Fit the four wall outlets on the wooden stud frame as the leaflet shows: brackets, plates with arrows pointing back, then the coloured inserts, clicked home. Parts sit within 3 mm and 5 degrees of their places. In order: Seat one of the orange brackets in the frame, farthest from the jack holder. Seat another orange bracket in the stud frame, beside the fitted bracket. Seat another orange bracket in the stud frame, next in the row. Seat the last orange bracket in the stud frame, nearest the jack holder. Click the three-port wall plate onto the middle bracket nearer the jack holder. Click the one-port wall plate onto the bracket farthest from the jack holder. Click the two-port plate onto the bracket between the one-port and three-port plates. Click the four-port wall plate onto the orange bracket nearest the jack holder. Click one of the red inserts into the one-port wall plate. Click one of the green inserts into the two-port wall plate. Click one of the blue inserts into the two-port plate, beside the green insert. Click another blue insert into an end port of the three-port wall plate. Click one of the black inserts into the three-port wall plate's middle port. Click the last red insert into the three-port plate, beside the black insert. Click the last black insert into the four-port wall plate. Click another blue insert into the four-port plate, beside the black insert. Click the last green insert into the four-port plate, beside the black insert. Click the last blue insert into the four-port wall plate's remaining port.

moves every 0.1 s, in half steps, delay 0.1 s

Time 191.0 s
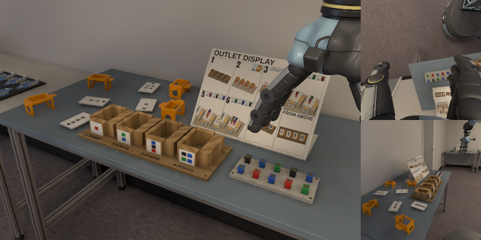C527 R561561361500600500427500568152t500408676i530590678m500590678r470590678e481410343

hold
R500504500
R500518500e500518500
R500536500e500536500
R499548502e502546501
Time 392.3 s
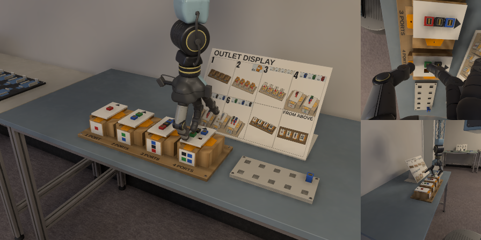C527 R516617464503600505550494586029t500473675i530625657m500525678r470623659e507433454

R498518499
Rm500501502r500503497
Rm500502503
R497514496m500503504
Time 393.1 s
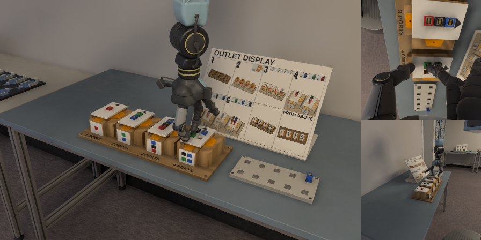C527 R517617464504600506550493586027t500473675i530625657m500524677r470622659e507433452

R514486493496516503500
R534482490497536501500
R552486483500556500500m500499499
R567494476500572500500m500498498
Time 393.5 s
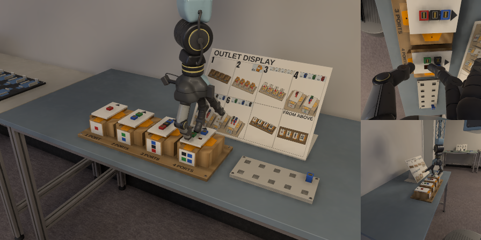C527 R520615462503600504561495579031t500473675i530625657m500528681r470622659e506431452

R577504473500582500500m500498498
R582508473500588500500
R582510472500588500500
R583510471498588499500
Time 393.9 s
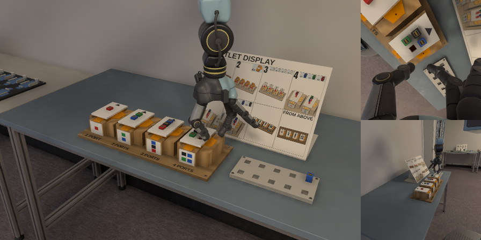C527 R536615457505600502595495530029t500473675i530625657m500525679r470622659e508433450

R583512471498588499500e496540549
R584512473499588497500
R584512473499588497500
R582510473498588499500
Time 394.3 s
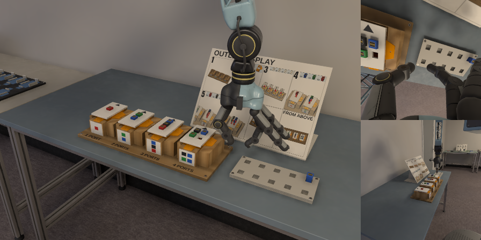C527 R554618451504600498593495464029t500473675i530625657m500525679r470622659e508442459

R579512473498586499500
R576512474499582497500
R575510474499576497500e498578528
R572510475499574497500e499576517
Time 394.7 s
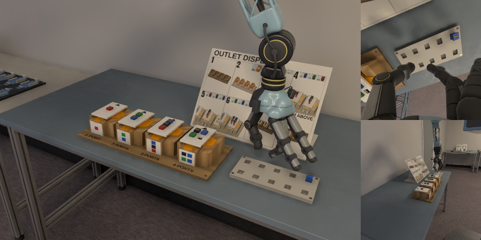C527 R571620445502600496552496415029t500473675i530625657m500525679r470622659e507457469

R568510477499572497500e504574502
R567510476499572497500
R565512476499570497500
R564518477501568498500
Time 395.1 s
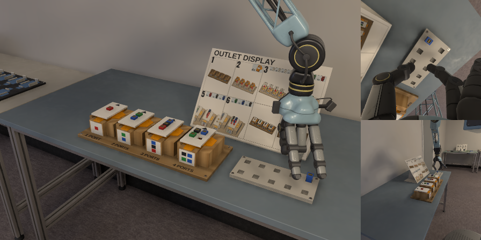C527 R586622440499600495499495400029t500473675i530625657m500525679r470622659e507473469

R558522481501562498500
R544532483501546498500
R528538489501530498500
R513538495499514497500
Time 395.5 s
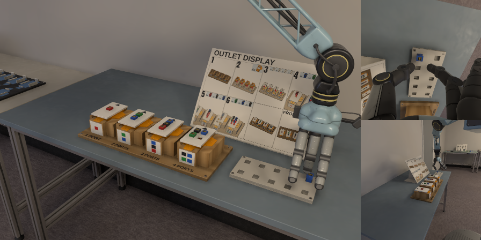C527 R598627435497600495455494411029t500473675i530625657m500525679r470622659e509490460

R504532497
R500520500
R500510500
hold
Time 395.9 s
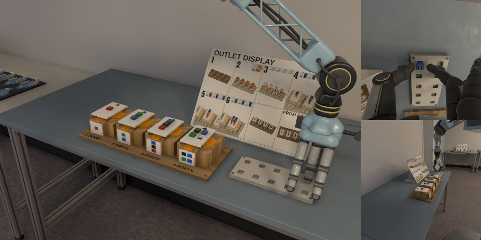C527 R600634435497600495450494414029t500473675i530625657m500525679r470622659e509498456

hold
R500500500
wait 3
Rt500502501m500496500r500503498
Rt500504501m500494500
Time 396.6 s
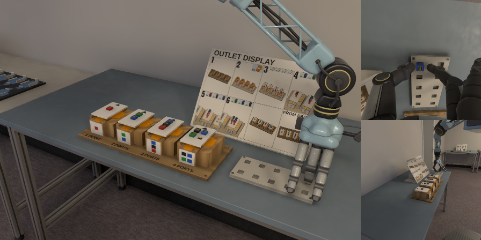C527 R600634435497600495450495414029t500473675i530625657m500525679r470622659e509498455

Rt500504500m500494499
Rt500505500m500495500
Rt500502499m500497499
Rt500505499i500498501m500493498r500497503
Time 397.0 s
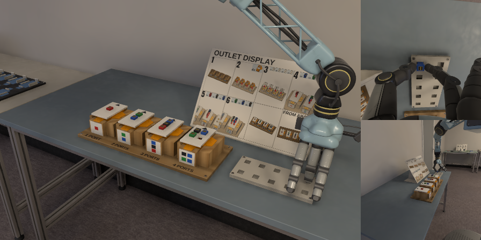C527 R600634435497600495450495414018t500477676i530625657m500519678r470624657e509498455

Rt500508497i500494505m500488495r500493506
Rt500509497i500493506m500486495r500493506
R500498500i500492506r500492506
R500494500t500509497i500492506m500486495r500492506
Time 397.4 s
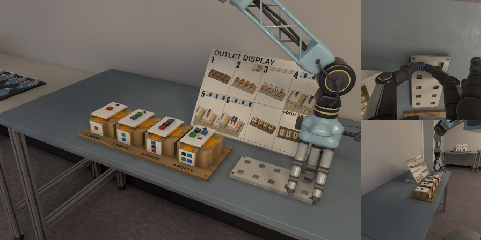C527 R600634435497600495450495414015t500479675i530619662m500517677r470618662e509498455

R500484500i500492506r500492506
R497470501i500492505m500487495r500492505
R492456503500492500500i500492505r500492505e501454529
R480448508500478500500i500492505r500492505e501438540
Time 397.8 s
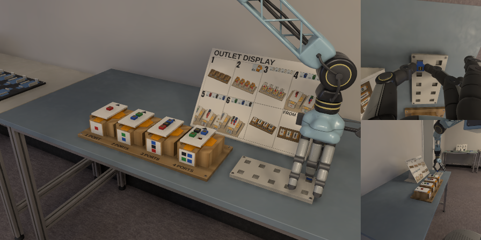C527 R600630435498600495451495413015t500479675i530608670m500517677r470608670e509494457

R469450514500462500500i500492504r500492504e494424546
R456460519499446502500e489424546
R443472522499436502500
R436480523499428502500i500495502r500495502
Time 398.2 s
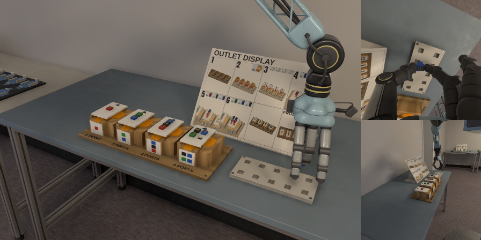C527 R592620438500600495481495402015t500479675i530599674m500517677r470599674e508479466

R432482525499422502500
R429486528499418502500e513386444
R427486532499414502500e517388428
R426480534502404501500
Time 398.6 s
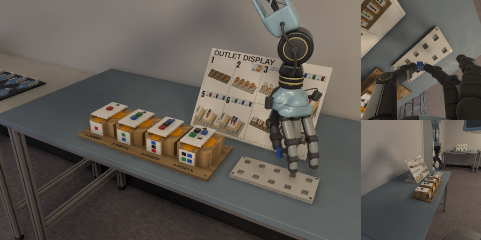C527 R578617443502600495536494407015t500479675i530595676m500517677r470595676e508460467

R423482536501406503500
R423486532499412502500
R426486529499414502500
R427486527501414503500
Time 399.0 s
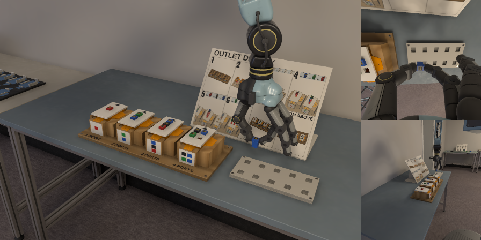C527 R561614451506600497588494454015t500479675i530595676m500517677r470595676e508442457

R424486528501412503500
R424486528501412503500
R426486529499412502500
R426486529499414502500
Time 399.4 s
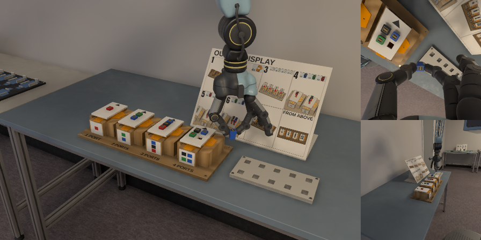C527 R545611457506600501598494519015t500479675i530595676m500517677r470595676e507432451

R428486530501414503500
R432488525501420503500
R440488523502428501500
R454490518500446500500
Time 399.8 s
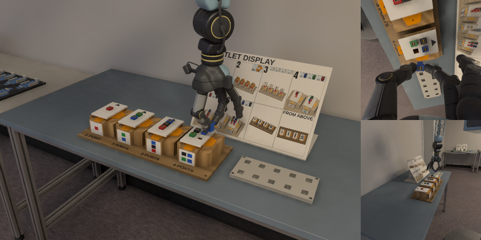C527 R530608463504600504568494573015t500479675i530595676m500517677r470595676e506426449

R470494512499466502500
R486498507499484502500
hold
hold
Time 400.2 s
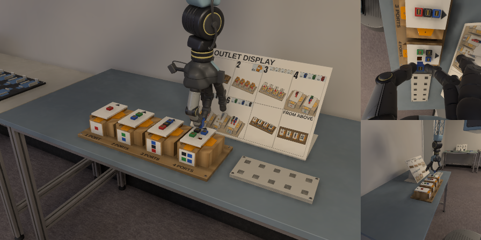C527 R525607465503600504550495587015t500479675i530595676m500517677r470595676e504424451

hold
R499518502
R501534503502500501500
R502538501
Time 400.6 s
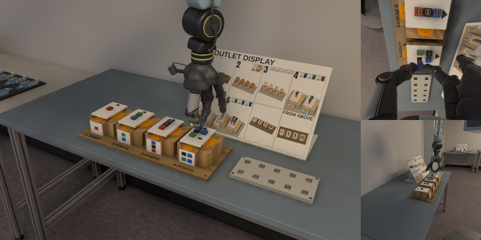C527 R524609466502600505550495586015t500479675i530595676m500517677r470595676e505425451

R503532499500500500500
R498522499
R497516501
R500510500
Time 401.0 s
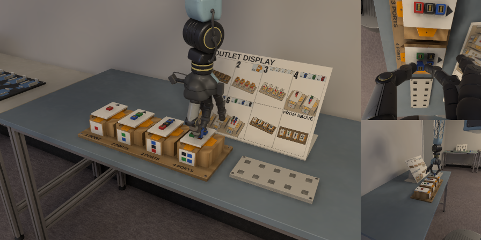C527 R525615466502600505550495587015t500479675i530595676m500517677r470595676e507432451

R500508500
R500504500
hold
hold
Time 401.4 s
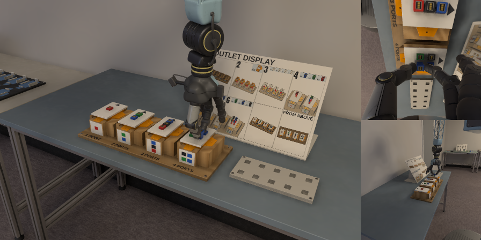C527 R525617466502600505550495586015t500479675i530595676m500517677r470595676e508434452

Rt500507498m500490497
Rt500502499m500497499
Rt500499500m500500499
Rm500500499
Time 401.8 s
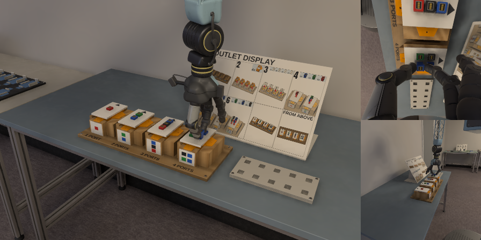C527 R525617466502600505550495587016t500478676i530595676m500518678r470595676e508434452

Rt500499500m500501500
Rt500499500
Rt500497500m500502500
hold
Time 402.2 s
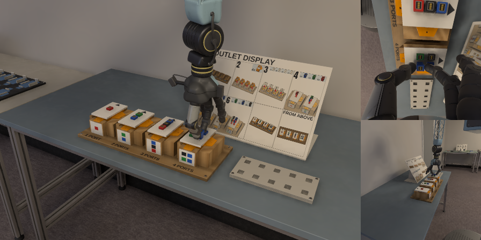C527 R525617466502600505550495587019t500476676i530595676m500519678r470595676e508434452

Ri500504498m500502500r500504498
Rt500501500i500515492m500503500r500515492
Rt500501500i500520489r500520489
Ri500519488r500519488
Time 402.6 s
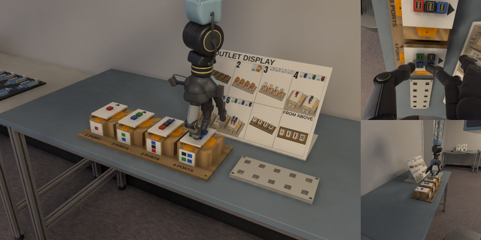C527 R525617466502600505550495586024t500475676i530604671m500522678r470604672e508434452

Ri500514489r500514489
Ri500510492r500510492
hold
Rt500498500m500502500r500504497
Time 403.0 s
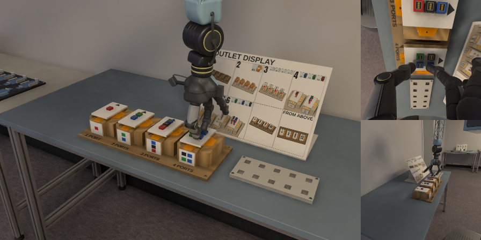C527 R525617466502600505550495586024t500475676i530623659m500523678r470622659e508434452

R497494496i500501499
R495488493t500498500
R488492479
R483500470
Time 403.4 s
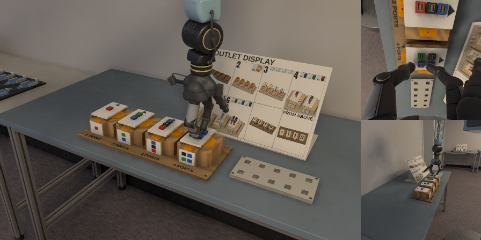C527 R524615465502600505550495587028t500474676i530624657m500525678r470625657e507432451

R487510476
R495516491
R500518500
R499518502m500501501
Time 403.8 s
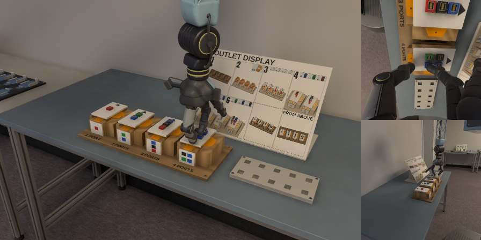C527 R522617461502600505550494586027t500473676i530624657m500524677r470625657e508433449

R498516499498500499500
Rm500503503
R498514499m500504504
hold
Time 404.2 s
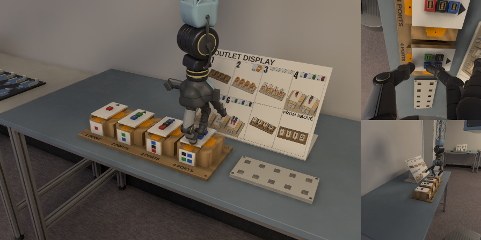C527 R522618461504600506550493586026t500473676i530624657m500522675r470625657e508434450

R497512496t500497500m500509505
R499506497t500493500m500514505
R498496499t500490500m500519504
R496472500t500489500m500524503
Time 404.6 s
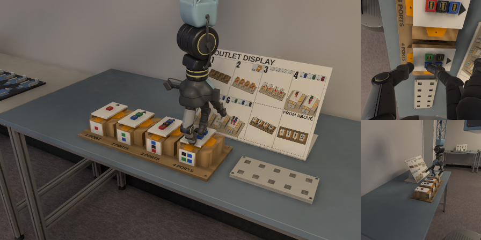C527 R522617460503600505550494586032t500469676i530624657m500525677r470625657e508434449

R490446497t500488500m500526501
R480416491t500488500m500510499
R469400485t500488500m500504498
R467398486t500488500m500502498
